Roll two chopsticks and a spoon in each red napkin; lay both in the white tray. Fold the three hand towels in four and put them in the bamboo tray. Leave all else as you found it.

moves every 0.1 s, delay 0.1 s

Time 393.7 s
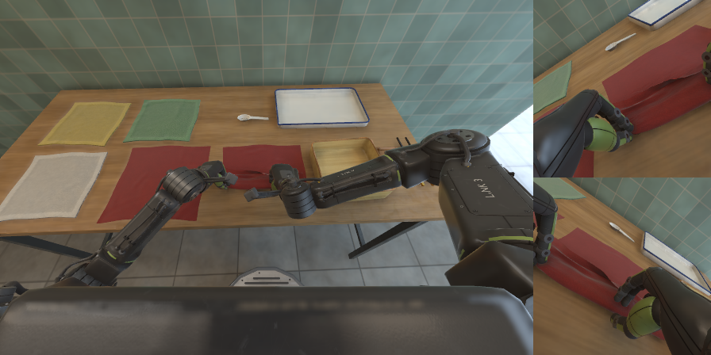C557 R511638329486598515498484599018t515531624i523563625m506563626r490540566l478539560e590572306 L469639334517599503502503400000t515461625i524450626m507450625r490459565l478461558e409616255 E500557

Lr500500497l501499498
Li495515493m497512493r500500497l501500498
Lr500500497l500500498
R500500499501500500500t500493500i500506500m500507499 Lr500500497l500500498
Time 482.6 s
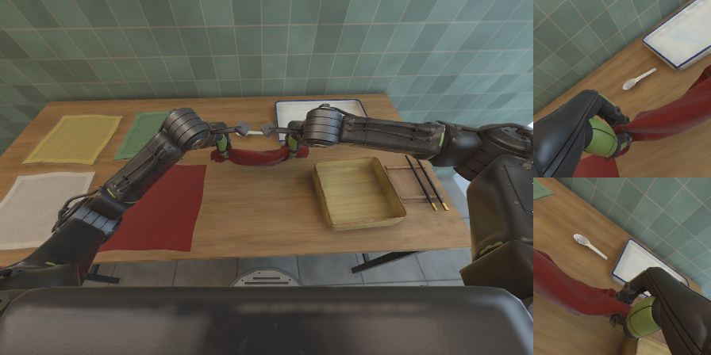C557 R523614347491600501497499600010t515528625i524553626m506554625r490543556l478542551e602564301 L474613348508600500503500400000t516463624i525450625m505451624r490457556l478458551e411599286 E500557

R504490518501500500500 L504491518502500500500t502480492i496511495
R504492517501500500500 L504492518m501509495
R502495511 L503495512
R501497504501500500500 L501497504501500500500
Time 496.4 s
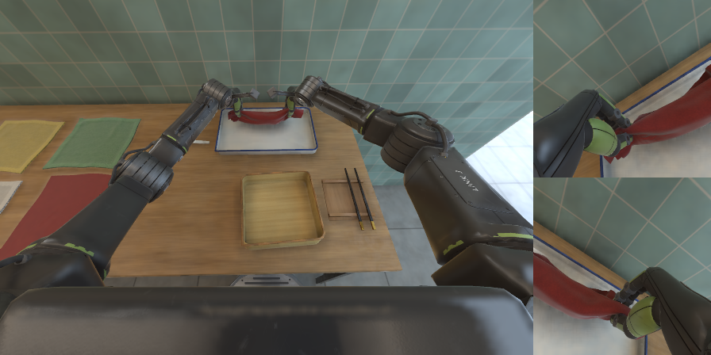C557 R528626406491598517499483599006t515531624i524551625m506552625r490543556l478542551e574570311 L478625408509598518500518402000t516464625i525451625m504452625r490457556l478458551e439587305 E500557

hold
hold
hold
hold
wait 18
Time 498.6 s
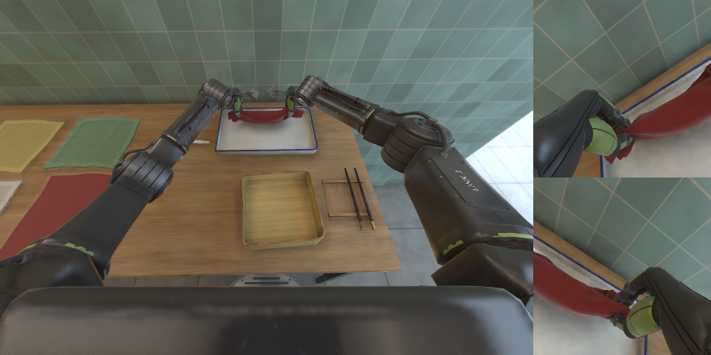C557 R528626406491598517499483599006t515531624i524551625m506552625r490543556l478542551e574570311 L478625408509598518500518402000t516464625i525451625m504452625r490457556l478458551e439587305 E500557

hold
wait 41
R500499498
R500504498e497503501 L500503499e501502502
R500511498m499490496e497511501 L500511499e501509502
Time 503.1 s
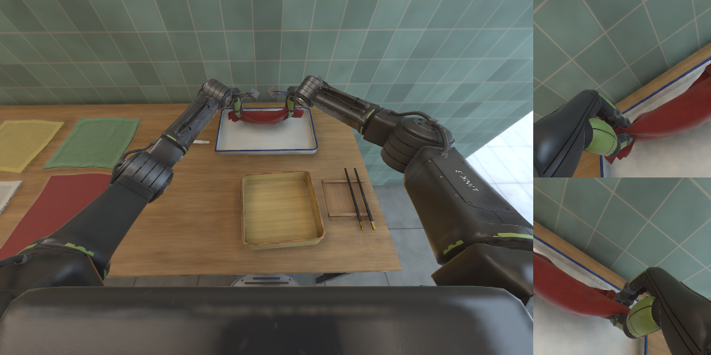C557 R527626406491598517499483599006t515531624i524551625m506552625r490543556l478542551e574570311 L478625408509598518500518402000t516464625i525451625m504452625r490457556l478458551e439588306 E500557

R500516499e497518501 L499517498e502516502
R500515499t502524492m500490495e497518501 L499515498e502517501
R500510499i497488496e498513501 L500510498e503511502
L500503499
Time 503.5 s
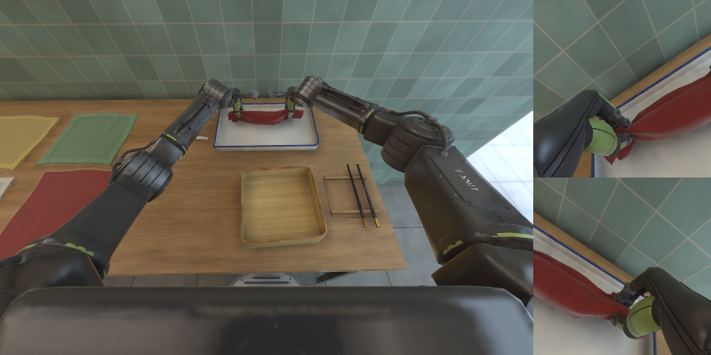C557 R528626406491598517499483599006t515531625i524551625m506551625r490543556l478542551e574570311 L478625408509598518500518402000t516464625i525451625m504452625r490457556l478458551e439587306 E500557

R500497500501500500500t502527491i496488495m499492496
Ri495488495
Ri496488495
Rt502528491
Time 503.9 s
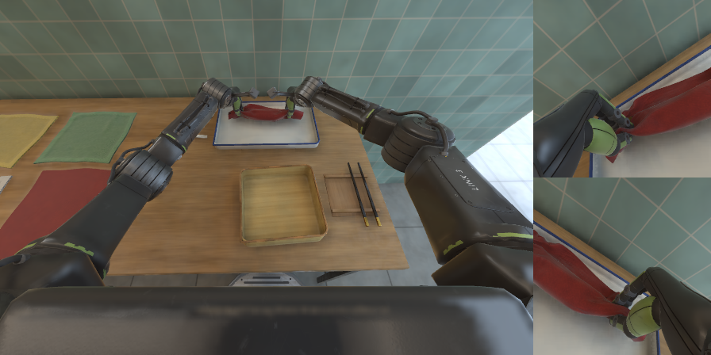C557 R527626406491598517499483599005t515529625i523550626m507548624r490543556l478542551e574569311 L478624408509598518500518402000t515463624i525451625m504452625r490457556l478458551e439587306 E500557

R500498499m498492496
Rt503530490
R500498501501500500500i496488495 L500501498
R500499503502500500500 L501503500500500500500
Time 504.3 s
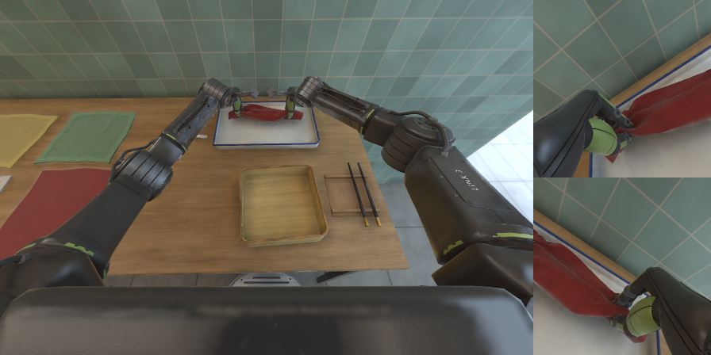C557 R527627406491598517500483599005t515528626i524549625m507547623r490543556l478542551e574570311 L478624409509598518500518402000t515463624i525451625m504452625r490457556l478458551e439586306 E500557

R500499504503500500500m498493497 L501504501501500500500
R501499504503499500500t503532490 L501505501501500500500
R500498497499500500500m499494497 L500498497
L500495496499500500500
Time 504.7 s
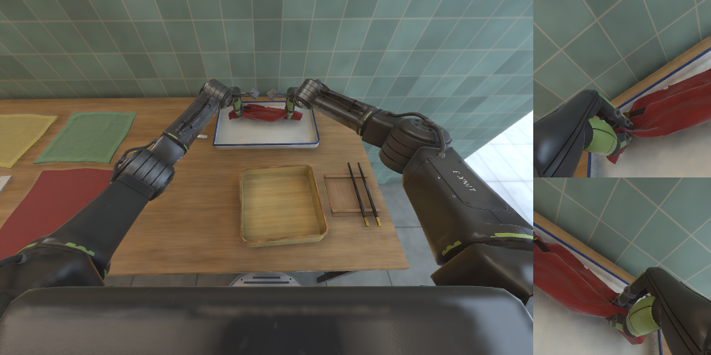C557 R528628407491598519500481598004t516527626i524548625m504545623r490543556l478542551e573570311 L478625410509598520501520402000t515462624i526451625m504451625r490457556l478458551e440586306 E500557

Rt502532489
hold
hold
hold
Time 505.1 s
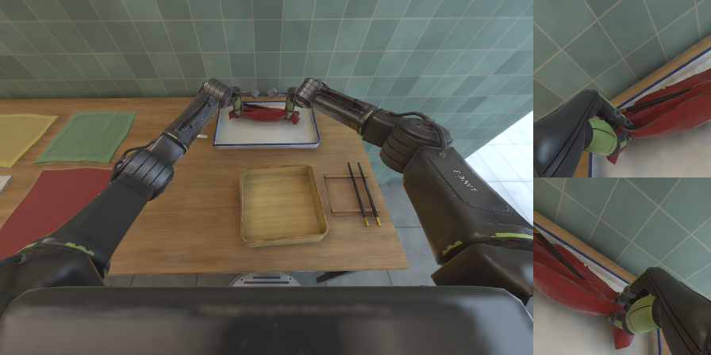C557 R528627407491598518500482598001t520530626i525549625m504544623r490543556l478542551e574570311 L478624410509598519501519402000t515462624i525451625m504452625r490457556l478458551e440586306 E500557

hold
hold
hold
R501489496 L500490496
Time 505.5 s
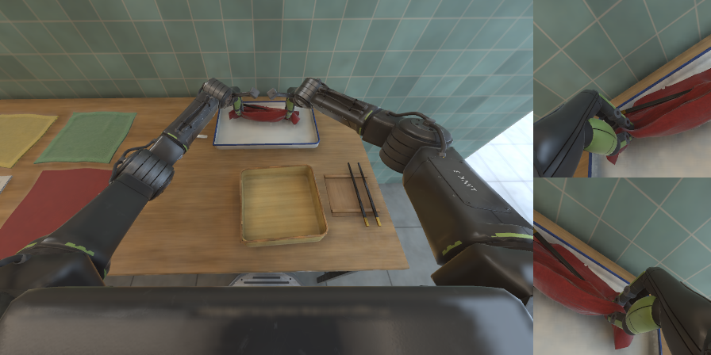C557 R527627407491598518500482598001t520530626i525549625m504544623r490543556l478542551e574570311 L478624409509598519501519402000t515462624i525451625m504452625r490457556l478458551e440586306 E500557

R501480494 L500481494499500500500
R501476491499499500500 L500477491498500500500
R501476489 L500476489
R501478487499500500500 L500478488498500500500
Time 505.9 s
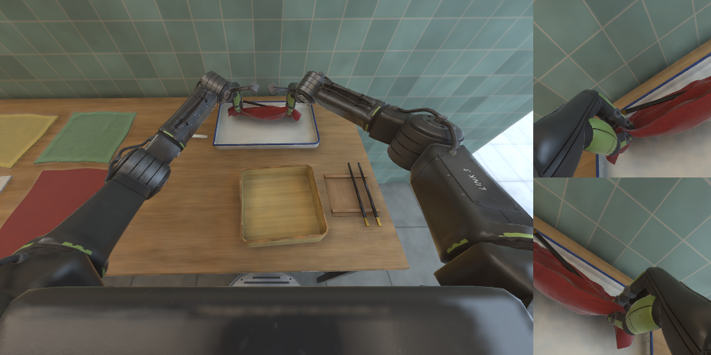C557 R528620404491598517499483599001t520530626i525549625m504544623r490543556l478542551e579566311 L478617407509598517500517401000t515462624i525451625m504452625r490457556l478458551e436585306 E500557

R500480485498500500500 L500481486
R501481482 L500482482498500500500
R501482478498500500500e514489498 L500482477497500500500
R500483475497500500500 L501482474497500500500
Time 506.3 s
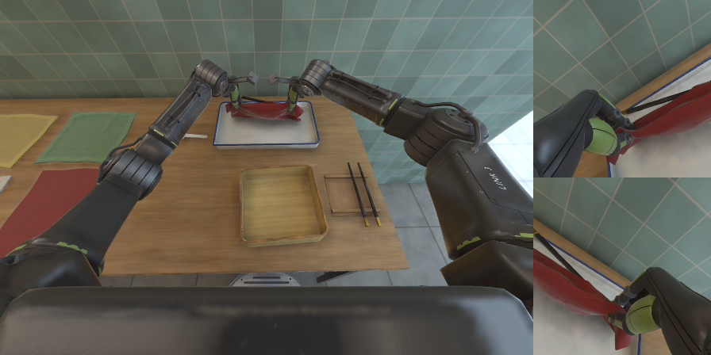C557 R528612398491598515499485599001t520530626i525549625m504544623r490543556l478542551e584564310 L478610401509598515500515401000t515462624i525451625m504452625r490457556l478458551e433585305 E500557

R500484472497500500500 L501484472498500500500
R501486470497500500500 L500486470497500500500
R501488470497500500500 L500488469e487502495
R501491470 L501491470497500500500
